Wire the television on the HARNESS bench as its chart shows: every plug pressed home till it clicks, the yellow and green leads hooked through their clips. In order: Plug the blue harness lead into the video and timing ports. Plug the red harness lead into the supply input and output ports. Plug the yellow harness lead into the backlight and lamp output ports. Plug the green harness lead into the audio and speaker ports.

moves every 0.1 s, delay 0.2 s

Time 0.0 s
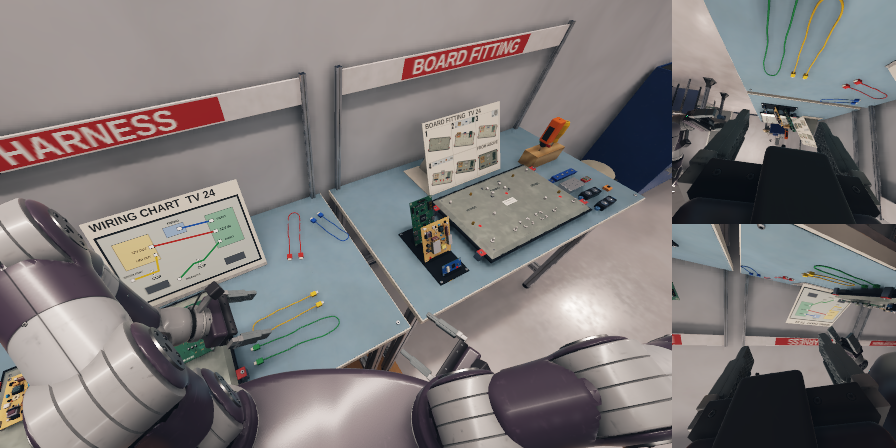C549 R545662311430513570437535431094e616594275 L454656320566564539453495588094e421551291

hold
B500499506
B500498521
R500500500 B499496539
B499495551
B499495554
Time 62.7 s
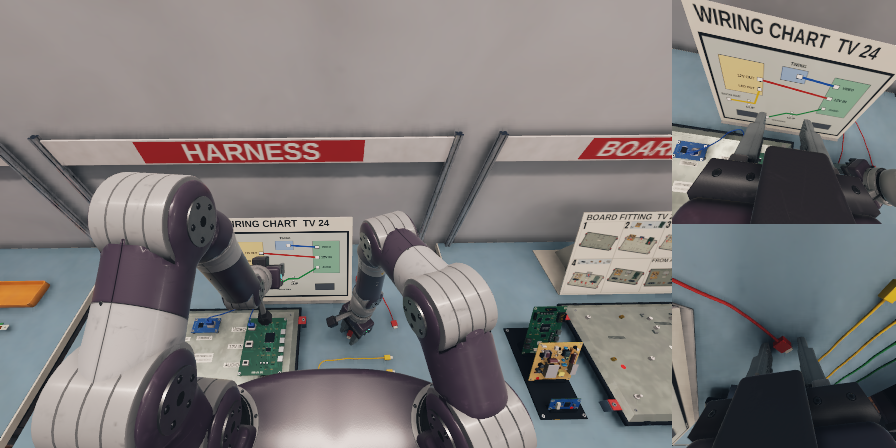C549 R509719328481597486559500419037e523594329 L455658353499574567600500501050e455548299

R501490499500500501504
R502485500497500505500
R503482500494500509500
R504484501491500512500
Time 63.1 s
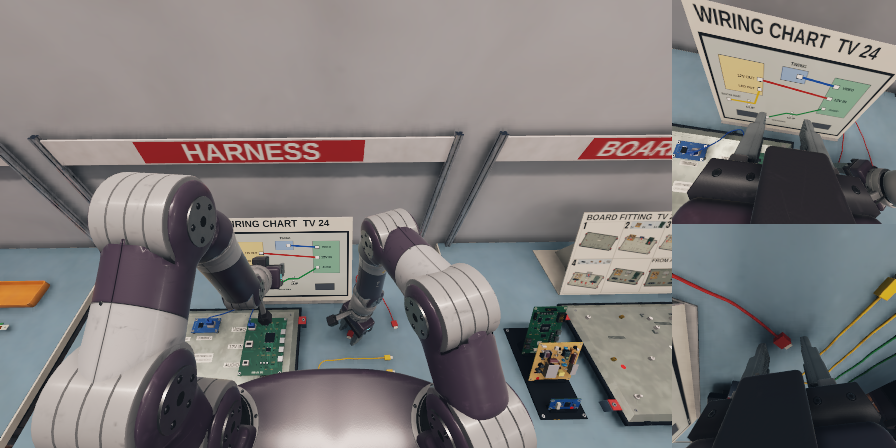C549 R509717328480597485559500419046e523593328 L455659353499574567600500501050e455548299

R504487501489500514504
R505488500488499515500
R505488500488499515500
R505488501489500515500
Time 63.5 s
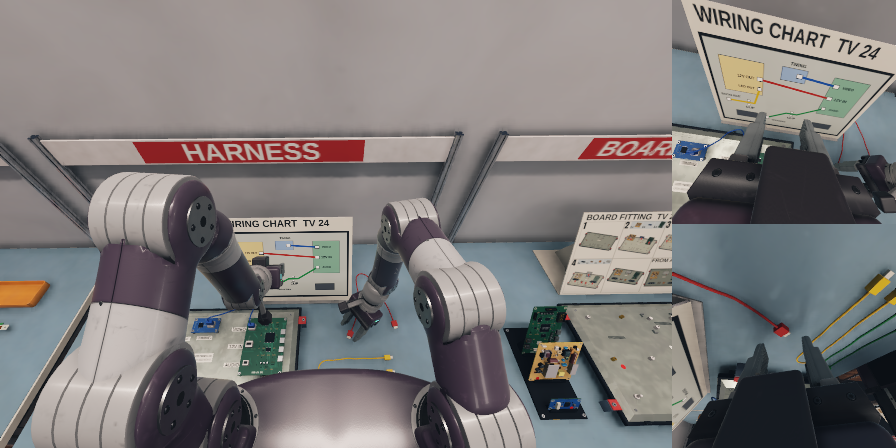C549 R511710329463589473559500419050e532590333 L455658353499574567600500501050e454548299

R505489500490500514500
R504491500492500511500
R502494500495500507500
R501497500497500503500
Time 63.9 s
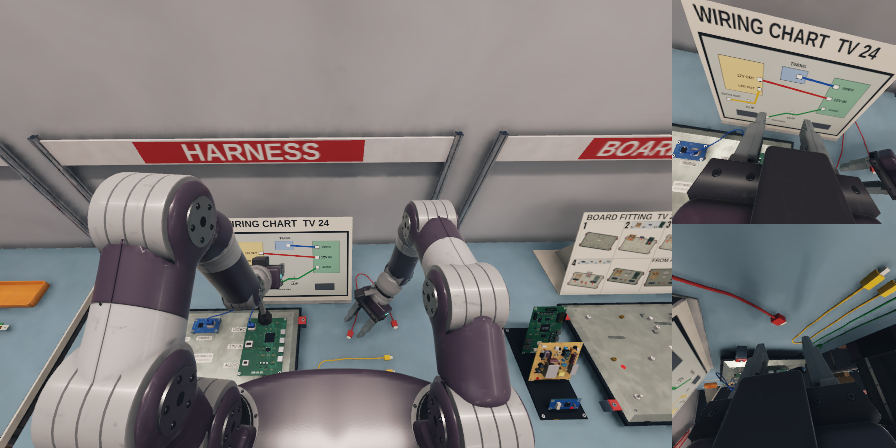C549 R513706329447575460560500420050e543594337 L455658353499574567600500501050e454548299

R500499499499500501500
hold
hold
hold
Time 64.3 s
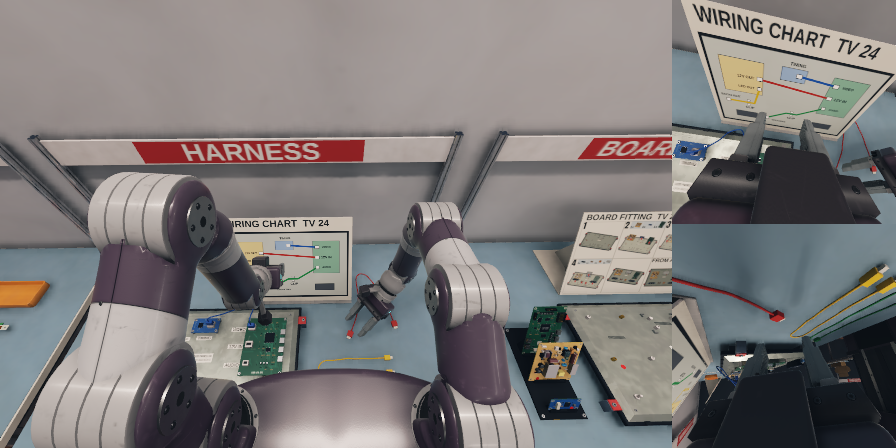C549 R513705329444571458559499420050e546596338 L455658353499574567600500501050e454548299

hold
hold
R499500499
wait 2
R500499499
hold
R500499499500500500497
R499500499500497500500
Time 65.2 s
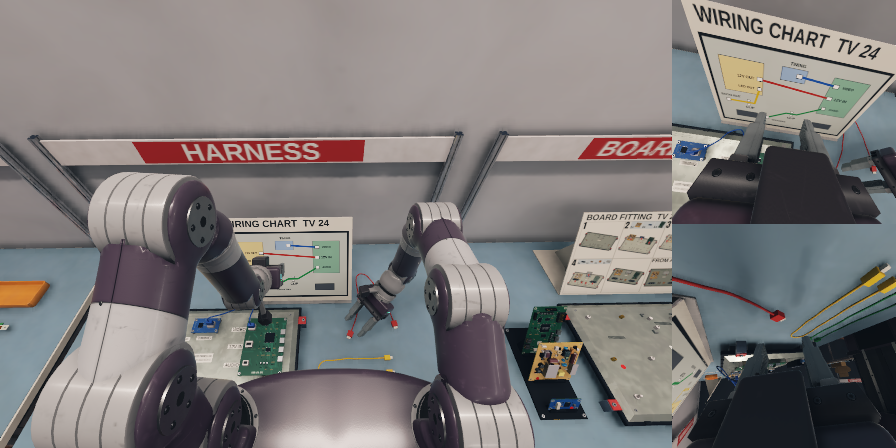C549 R513705329444571458559499420050e546597338 L455658353499574567600500501050e454548299

R499501500500494500492
R498503502501490500500
R498505502501486500497
R497507502501483500500
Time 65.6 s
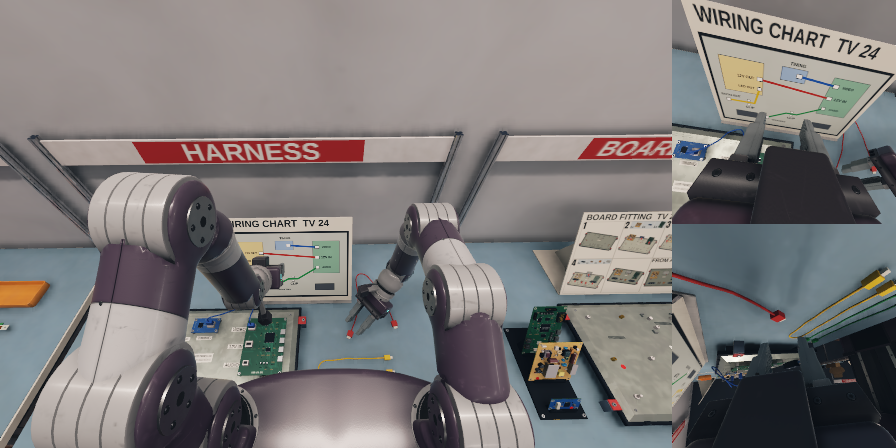C549 R513705330446571454564500423039e544597339 L455658353499574567600500501050e454548299

R496509501501483499500
R494516496501488499500
R493521491500494500500
R495519491
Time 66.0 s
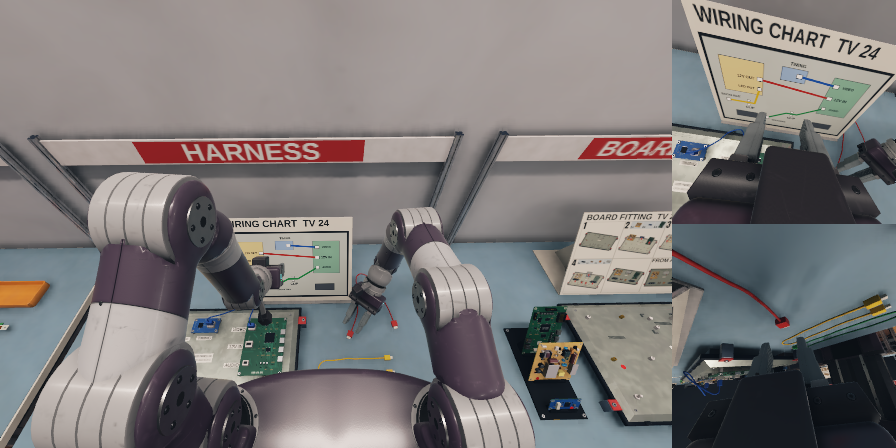C549 R511709331458572444580500440036e539602339 L455658353499574567600500501050e454548299

R497513494
R499508497
R500505498
R500502499
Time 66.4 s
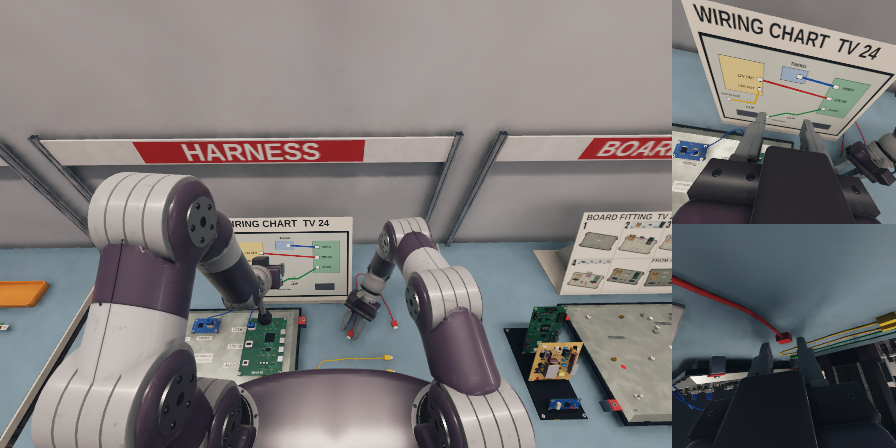C549 R509716328460571442582500443036e535609339 L455658353499574567600500501050e454548299

hold
hold
R500499499501500500464
hold
R500499499500500500500
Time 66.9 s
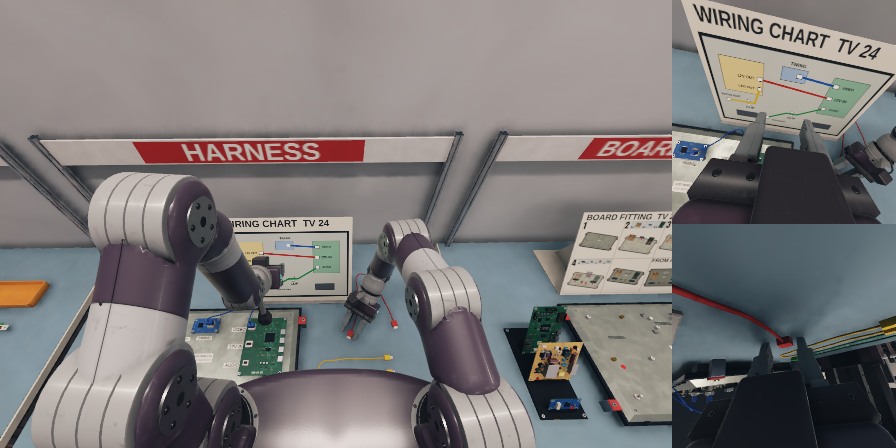C549 R509717328460571443582500443036e535611339 L455658353499574567600500501050e454548299

hold
hold
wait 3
R500496499 L501499499500501500500
R500490498 L503498500501501499500
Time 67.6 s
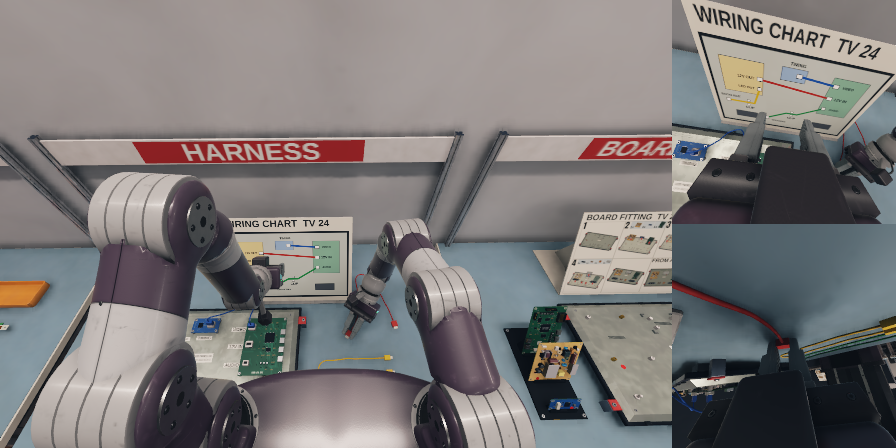C549 R509717328460572443582500443016e535610339 L455658353499574567600500501050e454548299

R501483498 L507497500501502498500
R501476498 L510496500501503498500
R501468497501499499500 L513494501501504497500
R501460497503498497500 L516492501502505496500
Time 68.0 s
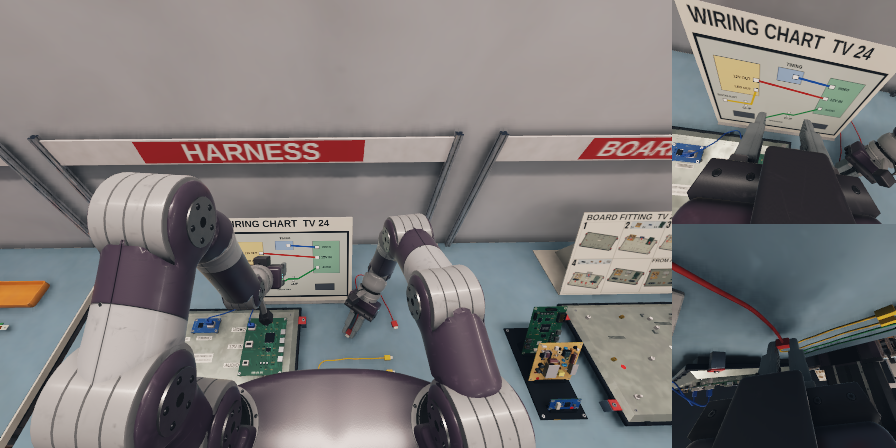C549 R509713327460572443582500442016e535606339 L457658353502574567600498499050e455548299

R503453497507496495500 L520489501503507495500
R505447497510493492500 L524486500503508495500
R508443499513491490500 L527483500503509495500
R510440502514490489500 L529480500503509495500
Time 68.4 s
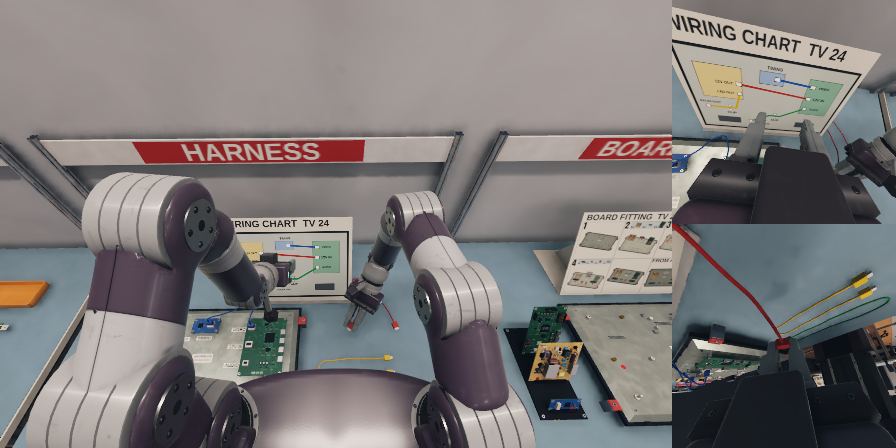C549 R510695327466578448584501445016e534588336 L464654354512571569599492491050e455546297

R513439506515489489500 L531478500504509495500
R514440510516488489500 L532478499504509496500
R515441514517486489500 L532478500504509497500
R515441519518485490500 L531480500504509499500
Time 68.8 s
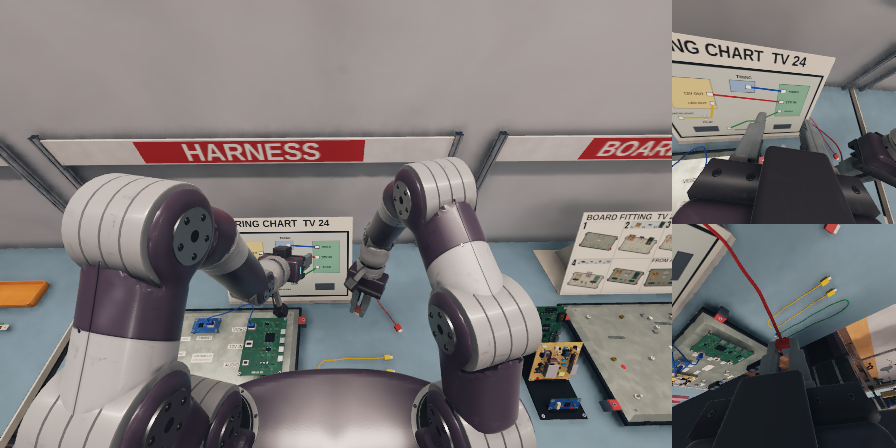C549 R515671329485592464591498458016e532559321 L477647355525567570597487478050e457543292

R515441524519485491500 L529483501504509500500
R515442527519485492500 L528486502503509501500
R514443530519486493500 L527489504503508502500
R513443534520487494500 L526493505502507503500
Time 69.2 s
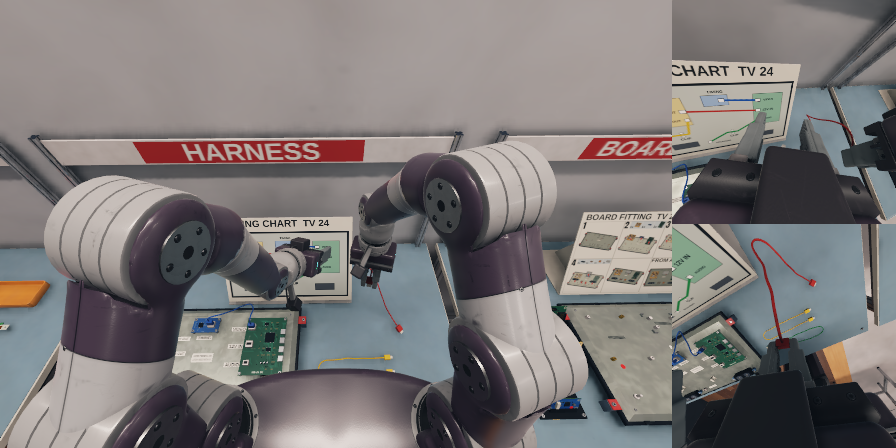C549 R522647338503599489597495477016e534541301 L489639355534563570593487466050e459540287

R512444535521489495500 L523497506502507503500
R511444536521491496500 L522500507501507504500
R510443537521494496500 L521503508501506504500
R510443538521497496500 L521506509500505504500
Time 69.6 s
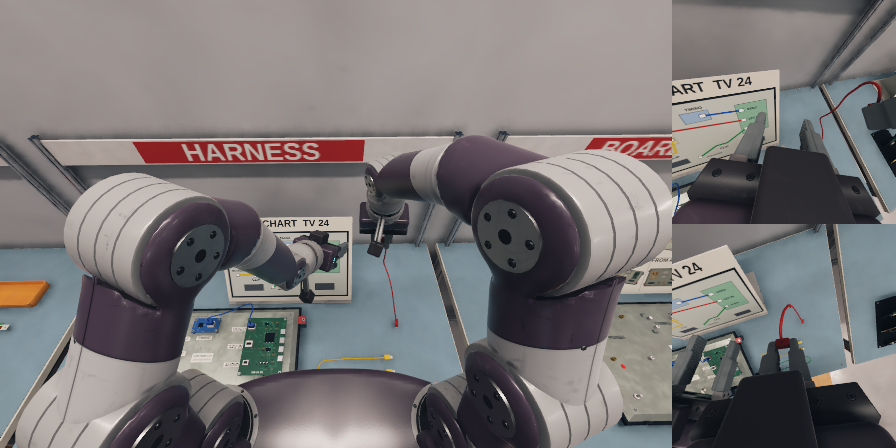C549 R527624352509598519599492492016e538533286 L499637358538563568589493456050e462540288

R510442536521500496500 L520508510499505504500
R509442534522502495500 L520508510498504504500
R508442529521505495500 L520508509497504504500
R507443524520507495500 L519506508496503504500
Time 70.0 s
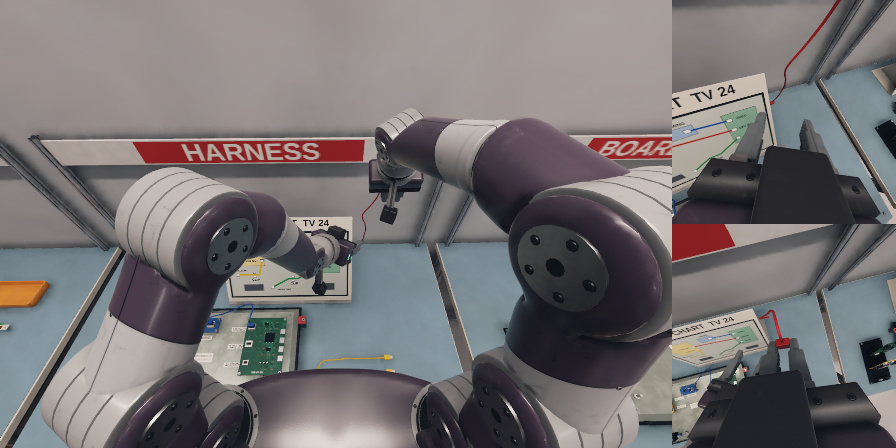C549 R531600367514588546599488493016e541530277 L508640362539566564586498449050e467543292

R505447516517508495500 L518504507496503504500
R502453510513507496500 L517502505496502503500
R501462505508504498500 L514500503497502502500
R500471502504501499500 L511498501498502501500
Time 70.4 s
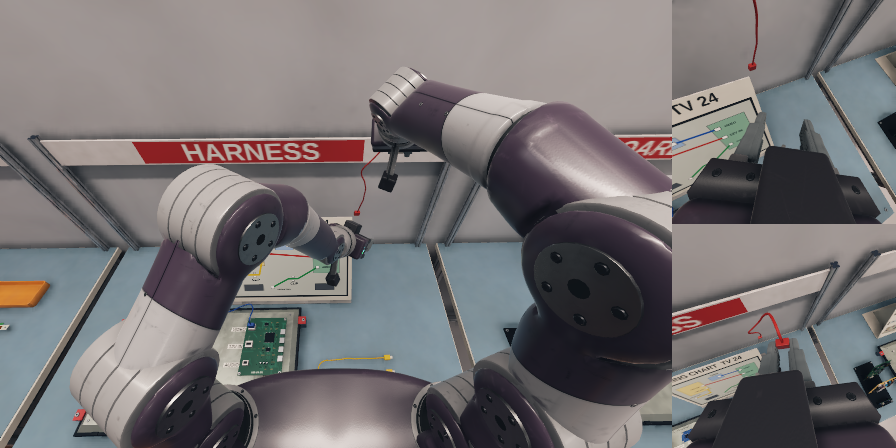C549 R534578376525572565597484480016e542529274 L516643366538572559584500446050e472545297

R500479500 L508498500498501501500
R499486499 L506498500
hold
R499497499
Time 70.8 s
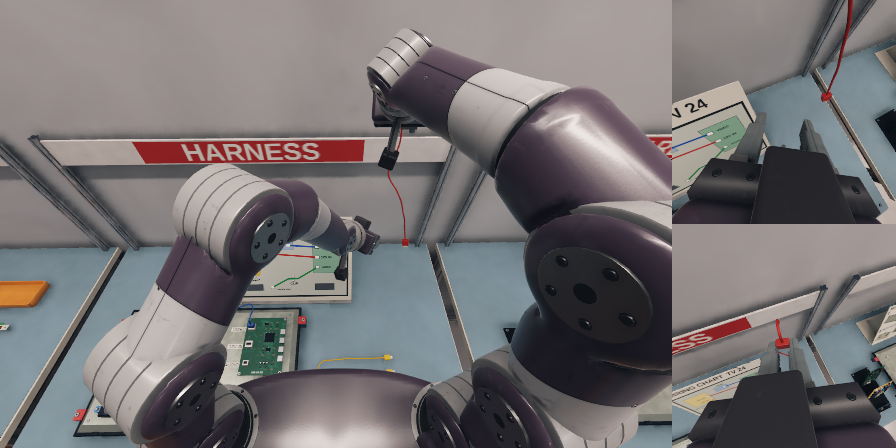C549 R534567378527568568596484477016e542529273 L521643367537575555583500444050e475546298

hold
hold
hold
hold
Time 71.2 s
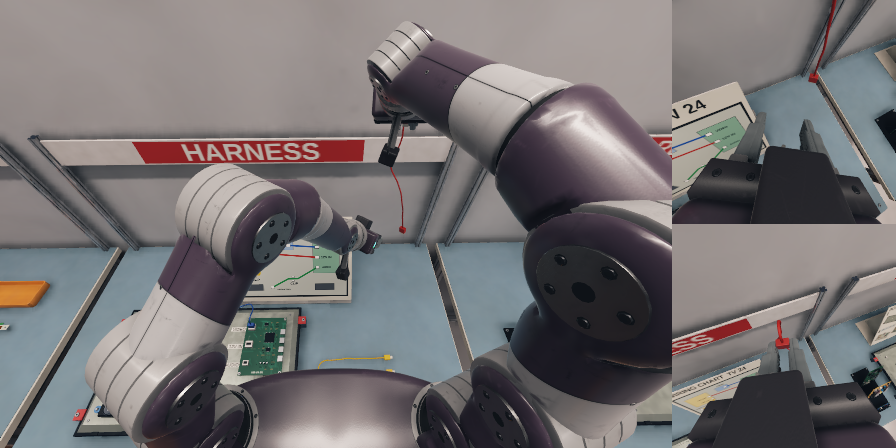C549 R534566378527568568596484477016e542529273 L521643367537575555583500444050e475546298

hold
R499499497
hold
hold
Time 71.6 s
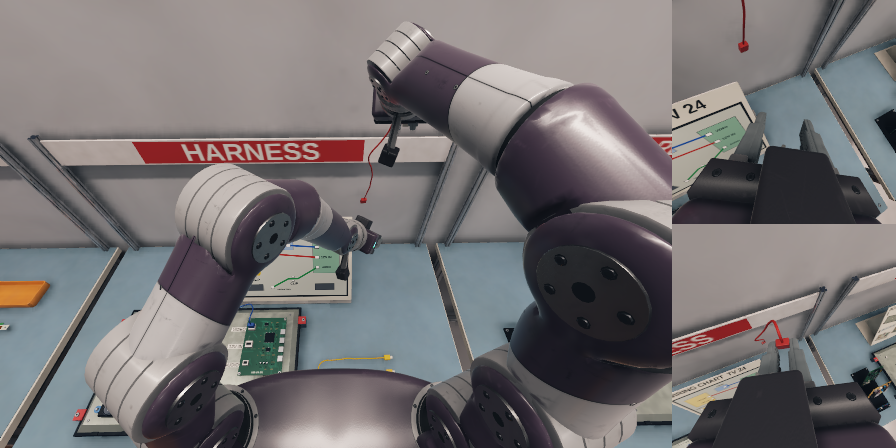C549 R534566378527568568596484477016e542529273 L521643367537575555583500444050e475546298

hold
hold
hold
hold
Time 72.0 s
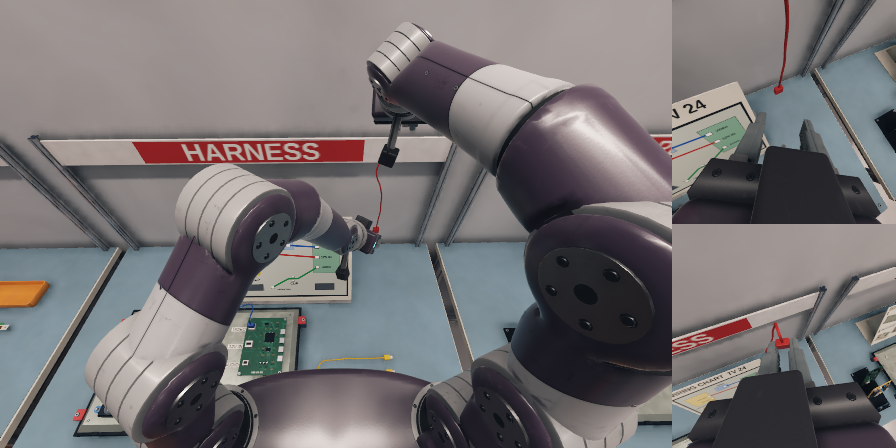C549 R534566378527568568596484477016e542529273 L521643367537575555583500444050e475546298

hold
L500499499
hold
hold
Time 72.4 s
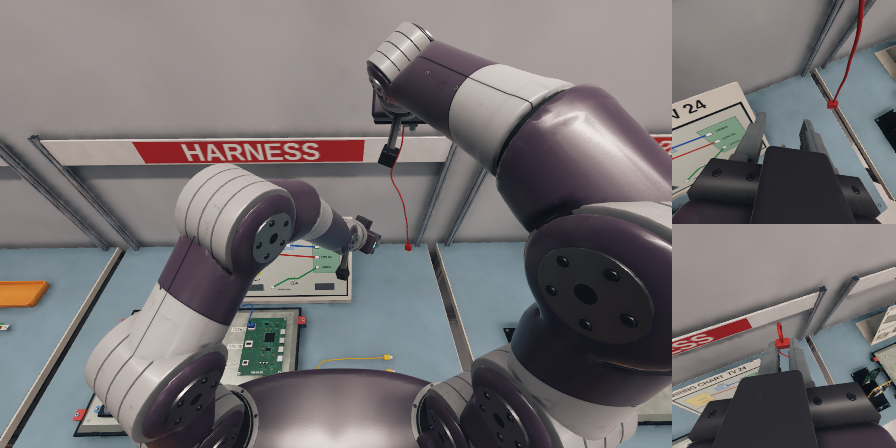C549 R534566378527568568596484477016e542529273 L521643367537575555583500444050e475546298

hold
hold
hold
hold
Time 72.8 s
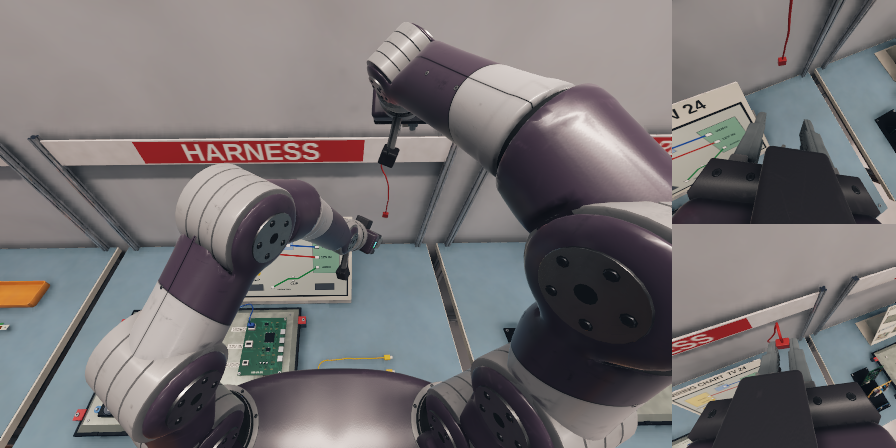C549 R534566378527568568596484477016e542529273 L522643367537575555583500444050e475546298

hold
hold
hold
hold
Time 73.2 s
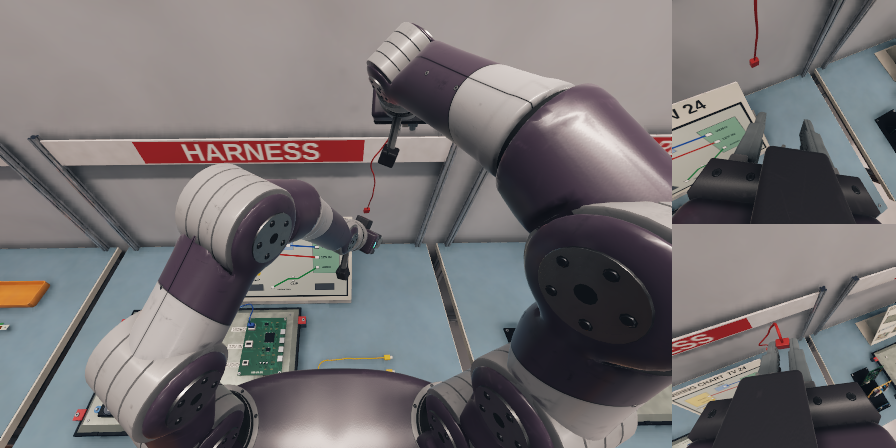C549 R534566378527568568596484477016e542529273 L522643367537575555583500444050e475546298

hold
hold
hold
hold
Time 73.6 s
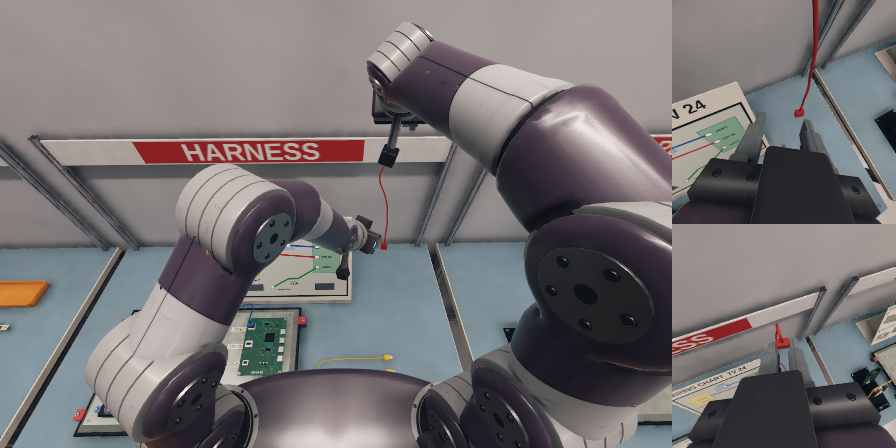C549 R534566378527568568596484477016e542529273 L522643367537575555583500444050e475546298

hold
hold
hold
hold
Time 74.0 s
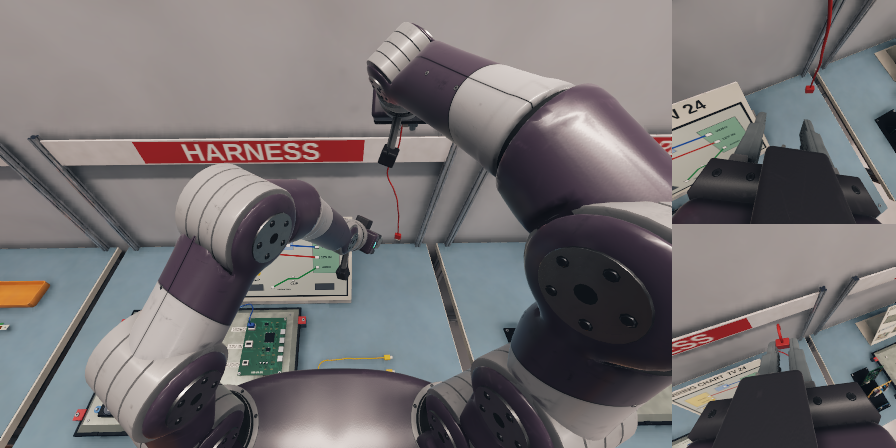C549 R534566378527568568596484477016e542529273 L522643367537575555583500444050e475546298

hold
hold
hold
hold
